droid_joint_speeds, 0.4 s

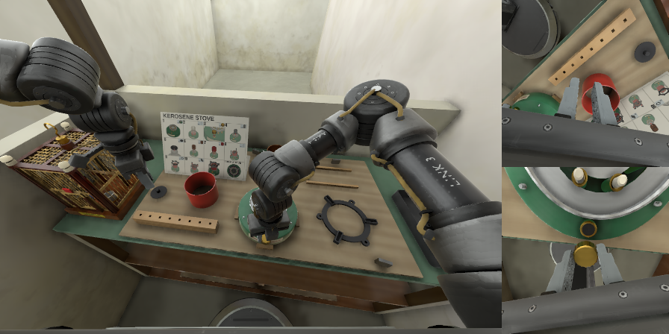R joints 99 2 -111 125 -68 -4 18, 353 -49 111, 0 0 -100, 21 -98 0, 33. L joints 130 41 -121 124 -71 23 108, 438 291 284, 0 0 -100, 87 49 -1, 20. Torso joints 752. Base. Head 0 45. Camera 131 0 651, 70 0 -71, 0 -100 0

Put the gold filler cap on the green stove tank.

[-0.01, 0.02, -0.01, -0.03, 0.00, 0.00, -0.05, 0.99, 0.00, 0.00, 0.00, 0.00, 0.00, 0.00, 0.00, 0.82, 0.000, 0.000, 0.000, 0.000, 0.00, 0.00]
